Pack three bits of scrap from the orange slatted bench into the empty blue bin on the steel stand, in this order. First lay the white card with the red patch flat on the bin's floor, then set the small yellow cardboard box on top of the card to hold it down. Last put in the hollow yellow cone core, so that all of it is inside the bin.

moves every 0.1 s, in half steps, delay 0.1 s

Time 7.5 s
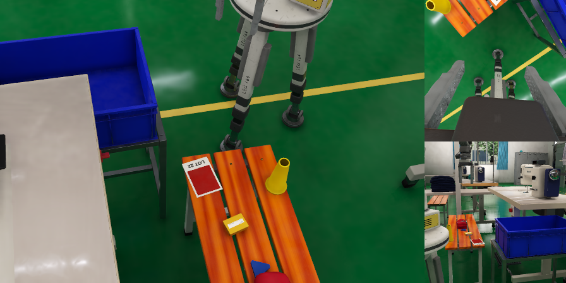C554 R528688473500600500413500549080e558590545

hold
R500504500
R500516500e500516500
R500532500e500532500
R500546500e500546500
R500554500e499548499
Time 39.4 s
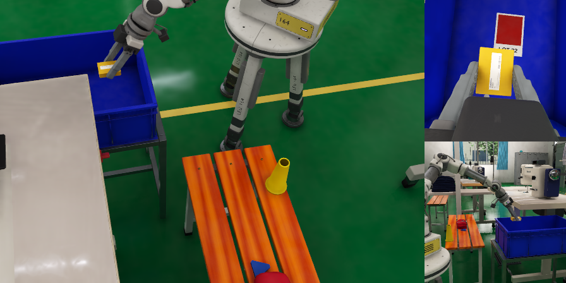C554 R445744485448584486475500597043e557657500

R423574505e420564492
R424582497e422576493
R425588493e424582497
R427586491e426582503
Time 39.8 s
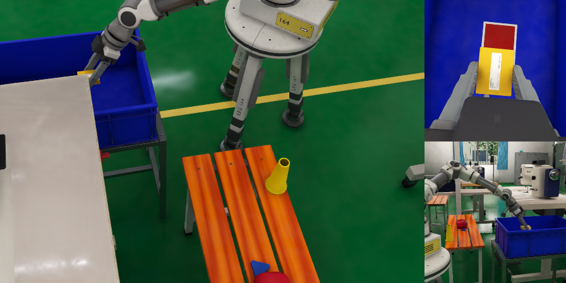C554 R428761487448584487476500597043e536673499

R434580490e433580507
R449562492
R466540493
R483516496
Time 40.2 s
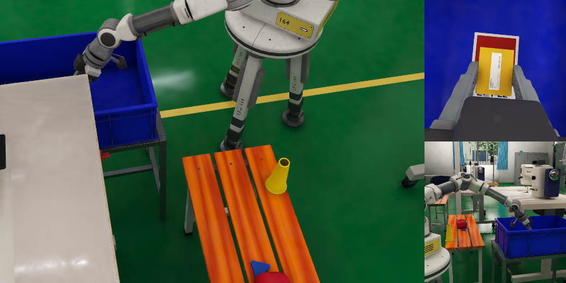C554 R416775486448584487476500597043e526686500

R493506498
hold
hold
hold
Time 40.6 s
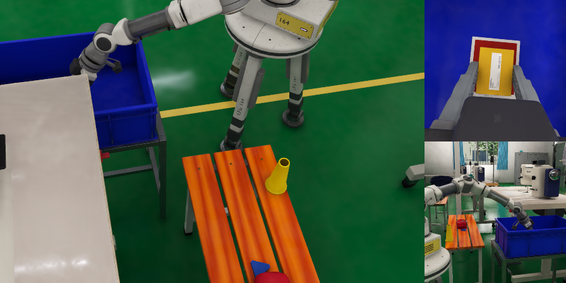C554 R414777485448584487476500597043e525687501

R500502500
R500506500
R501516501
R501522501
R501528501
R500528500
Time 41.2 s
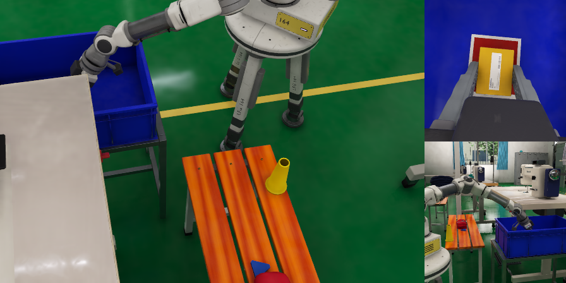C554 R415780486448584487476500597043e524689501

R500524500
R500516500500500500516
hold
hold
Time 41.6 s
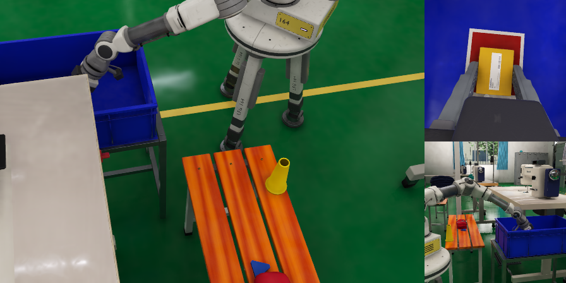C554 R415784485448584487476500597057e523690501

hold
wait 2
R503472500
R511440500e523464492
R534414501502500496500
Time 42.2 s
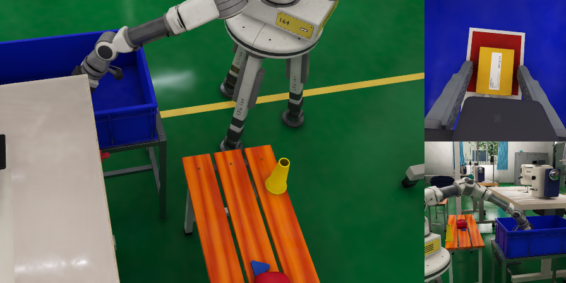C554 R415781486448584487476500597059e525687501

R559412502503500492500
R576408503503500489500
R582410503503500489500
R583412502502500487500e572430499
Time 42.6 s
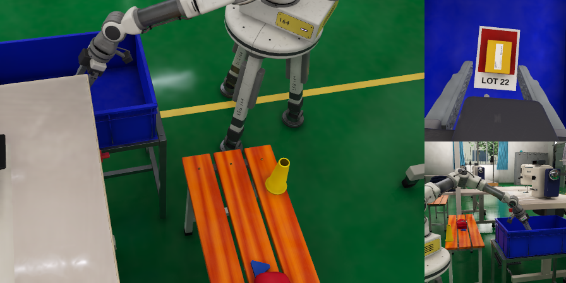C554 R427763486452587488475500597059e537671499

R585416501503500486500e574440500
R588424495505500487500e575446502
R592434488505500487500e576452503
R597450481503500489500e576462503
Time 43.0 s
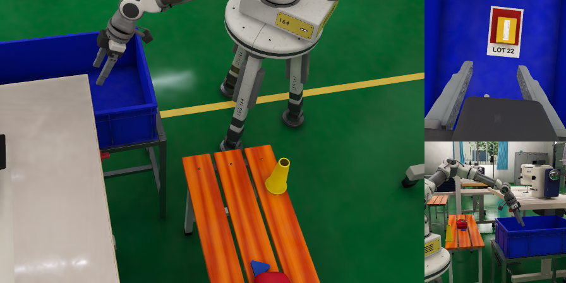C554 R444747486459591489475500597059e552660499

R599460474503500489500e578470502
R605474466503500489500e579478500
R606484459503500489500e578486502
R611496455503500489500e578494502
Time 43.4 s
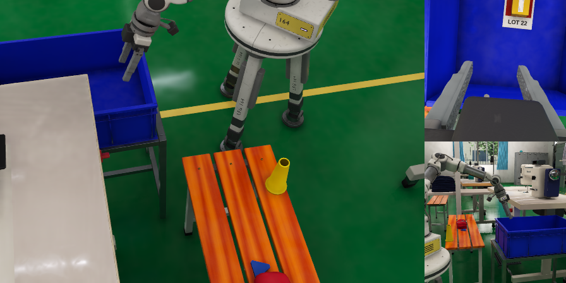C554 R464740480466594491475500597059e568655500

R614500450503500489500e575500502
R612506451503500489500e572502502
R611510449503500489500e568506503
R612514451503500489500e565508506
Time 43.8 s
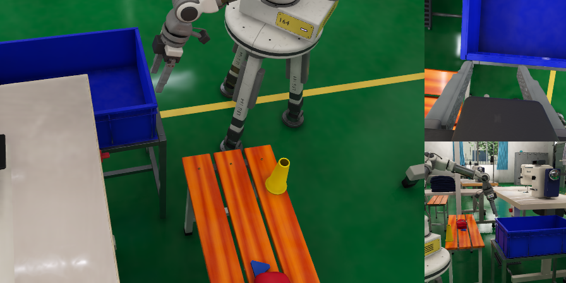C554 R486740470473596493475500597059e583655500

R611516449503500489500e561510507
R612520451503500489500e556510508
R612522451503500489500e552514506
R612524451503500489500e551518505
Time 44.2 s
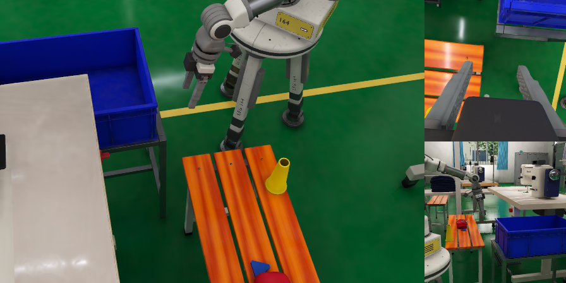C554 R508743460480598495476500597059e595657502

R611524449502500487500e546518506
R611526449502500487500e542518505
R611526449502500490500e539520504
R611524452502500490500e537520504
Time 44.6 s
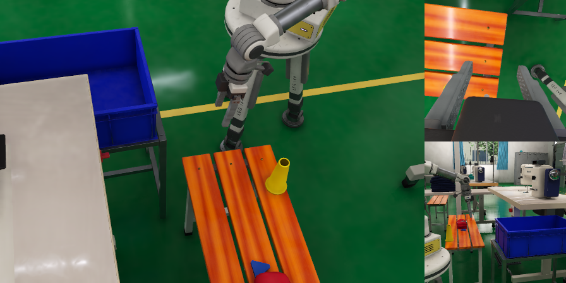C554 R530748450488599497476500597059e604661503

R611524452503500489500e534522504
R611524449502500487500e528524501
R611526449503500489500e524526500
R605528452502500490500e520526498
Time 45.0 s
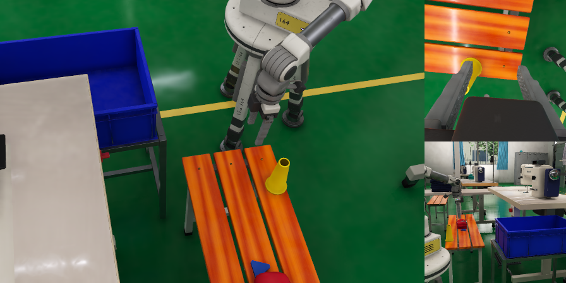C554 R550752442494600499476500597059e609665503

R597534457502500490500e517530495
R566552472e512536489
R533562486e505534487
R510546496499500499500e500520492
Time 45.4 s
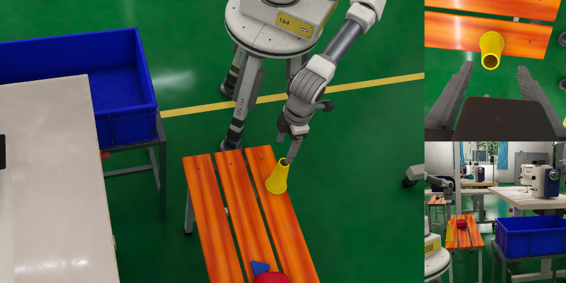C554 R569762433499600500476499597059e613673501

R501518499e499508496
R500502500e499500499
Re499500499
hold
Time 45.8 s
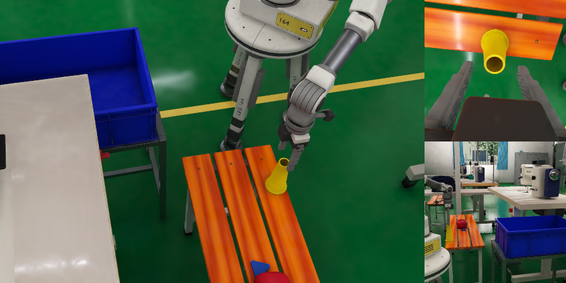C554 R570766433500600500476500597059e613674501

R500502500500500500497
R500508500500500500496
R500518500
R500532500500500500497
R500542500
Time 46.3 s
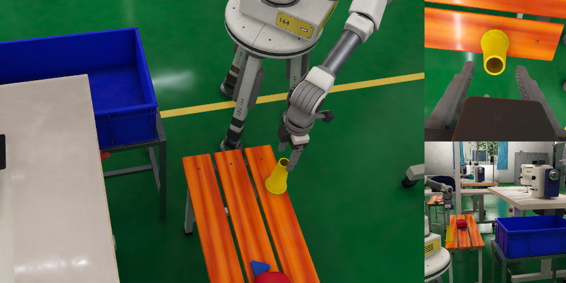C554 R570768433500600500476500597052e613675500

R500550500500500500497e500532489
R500546500
R500536500500500500497
R500518500
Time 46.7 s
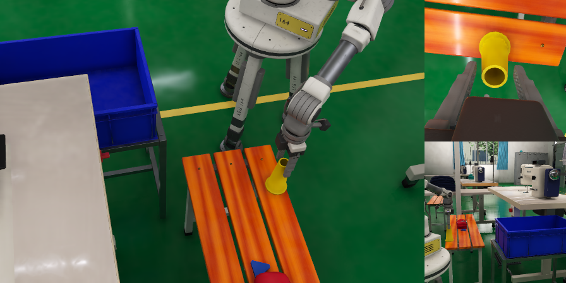C554 R570777433500600500476500597046e613680499

hold
hold
R500500500500500500497
R500500500500500500496
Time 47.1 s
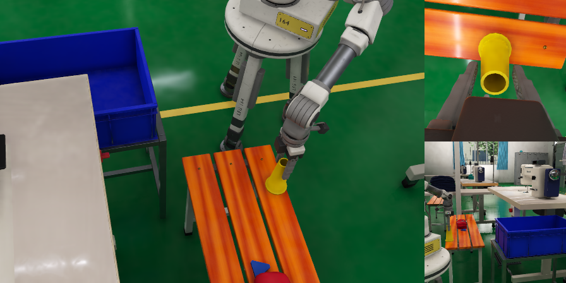C554 R570779433500600500476500597043e613681498

hold
R500500500500500500497
hold
hold
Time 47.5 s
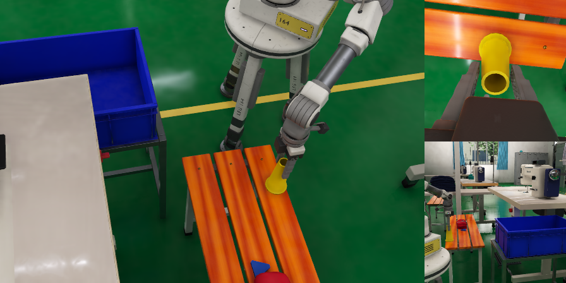C554 R570779433500600500476500597040e612681498

R500498500
R500482500
R499462501
R500444500500500500497
R499442499500500500496
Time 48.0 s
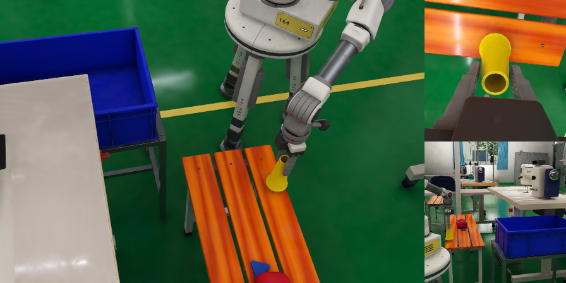C554 R570772433500600500476500597039e613677500

R500462500500500500509e500482506
R500484500500500500497e501496501
R500498500500500500496e503504500
R500500500500500500509
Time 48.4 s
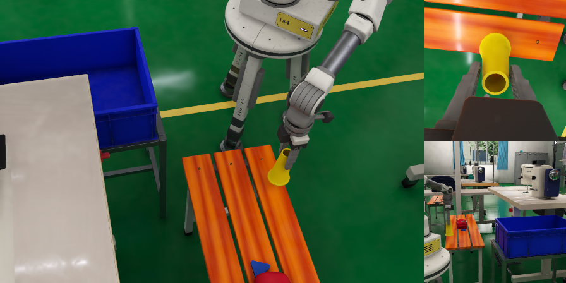C554 R570767433500600500476500597038e613675501

R500502500500498500509
hold
hold
hold
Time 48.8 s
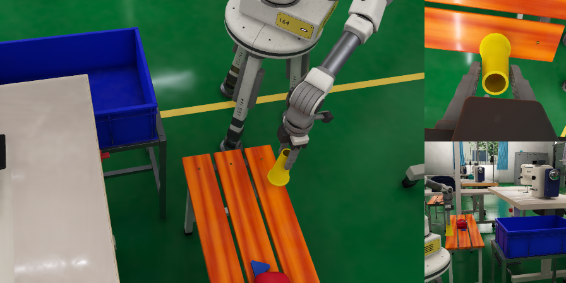C554 R570768433500600500475500597038e613675501

R491490505
R478476509
R455452517
R437436526
R419426533e470454506
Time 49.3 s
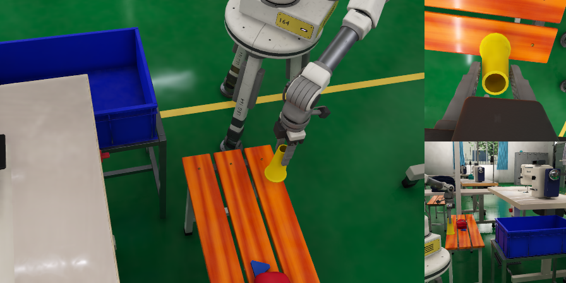C554 R564761435500600500475500597038e610669502

R415426535e466456504
R411428536e460458504
R408432539e455458504
R404438540e452466501
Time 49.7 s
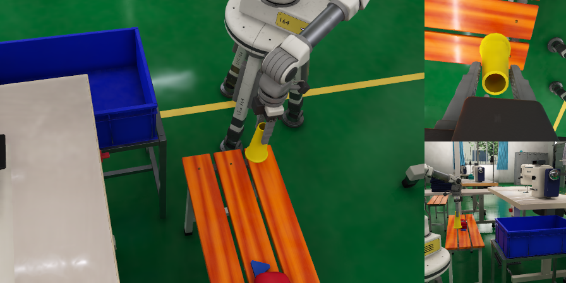C554 R547747442500600500475500597038e602660503

R401442540e448470499
R399446541e443472498
R398446542e439474499
R396448544e436478499
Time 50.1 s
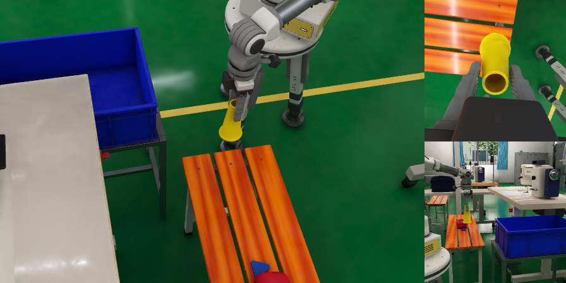C554 R527735450500600500475500597038e591654503

R399450541e435482500
R398452542e431484499
R396454541e426488500
R395462542e424494500
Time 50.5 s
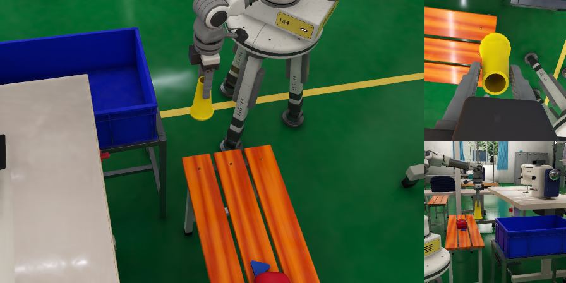C554 R507725459500600500475500597038e577651503

R395470542e421500500
R392476545e416504501
R392482545e414506503
R389488545e409514505
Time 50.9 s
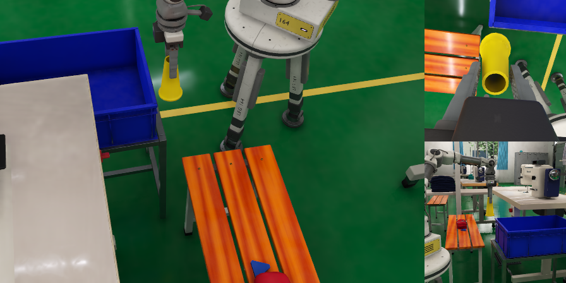C554 R485719468500600500475500597038e561651503

R389496545e406520507
R395508542e408526509
R406518537e417528511
R422538531e432532506
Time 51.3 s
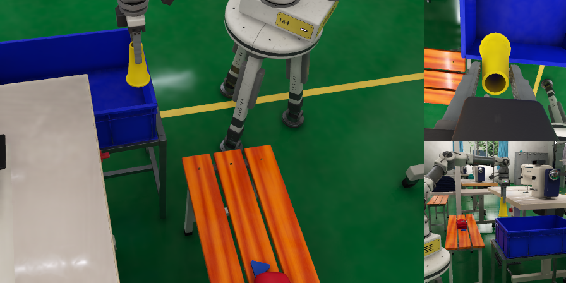C554 R464719477500600500475500597038e543656505

R437556526e448534502
R458580517e466538493
R474596510e479540486
R490610504e491542481
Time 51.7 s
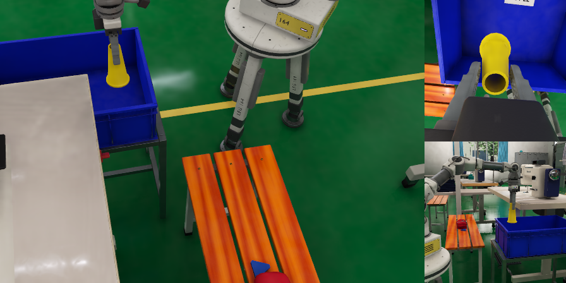C554 R453731481500600500475500597038e534664504

R497614503e497546479
R503612500
R501600499
R500576500
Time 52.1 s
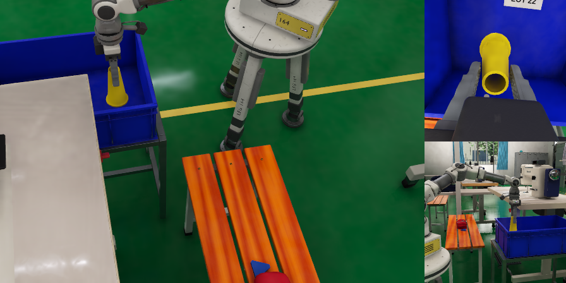C554 R452754482500600500475500597038e533672501

R500556500
R500534500
R500520500
R500508500
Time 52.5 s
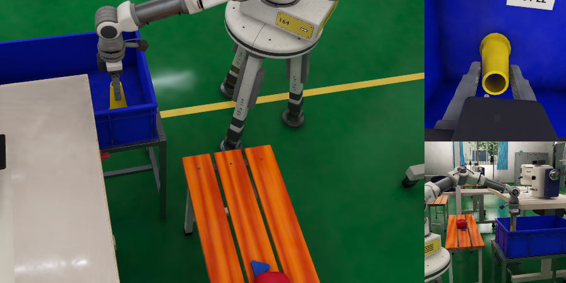C554 R452764482500600500475500597038e532676500

hold
hold
R500504500500500500514
hold
hold
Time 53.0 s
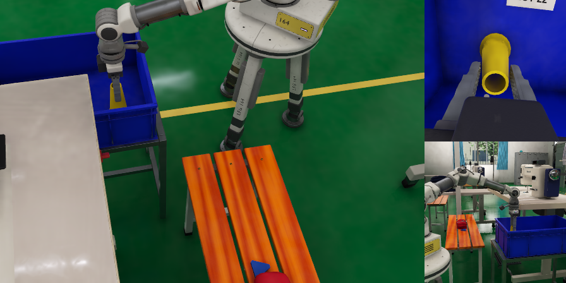C554 R452765482500600500475500597045e532676500

hold
R500484500499500499510
R500458500e506484503
R500426500500500500518
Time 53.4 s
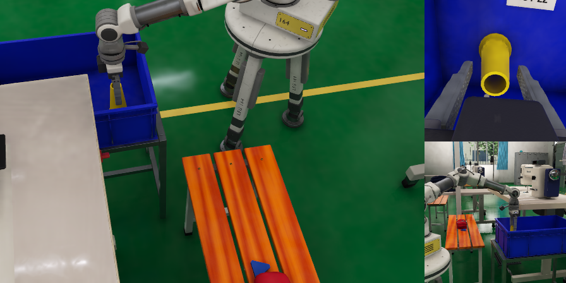C554 R452763482500600500475500597062e532675500

R500406500
R500398500
R500402500
R500420500e504472513
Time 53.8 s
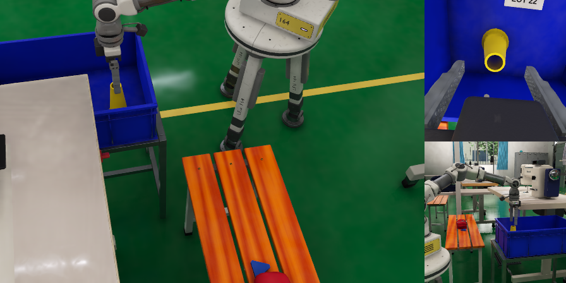C554 R452745482500600500475500597080e534666503

R499444501
R500470500
R500486500
hold
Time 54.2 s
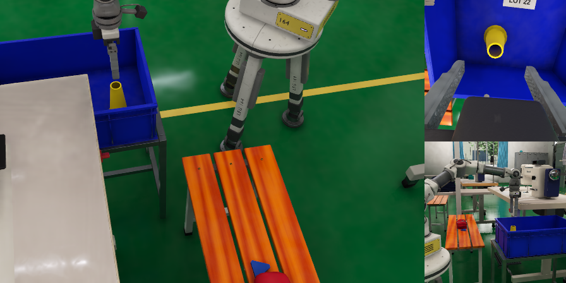C554 R452735482500600500475500597080e534664504

hold
hold
hold
hold
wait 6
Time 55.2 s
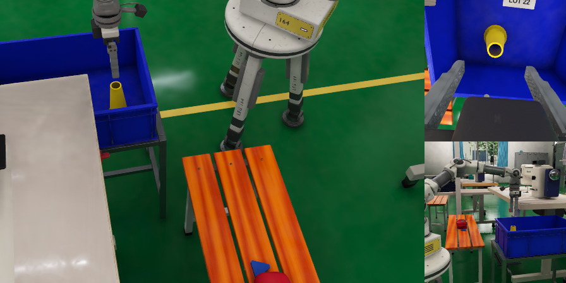C554 R452735482500600500475500597080e534664504

hold
hold
hold
hold
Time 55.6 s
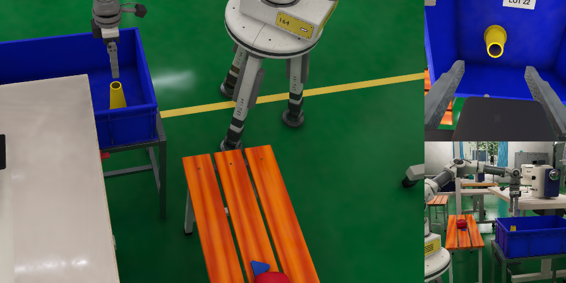C554 R452735482500600500475500597080e534664504

done
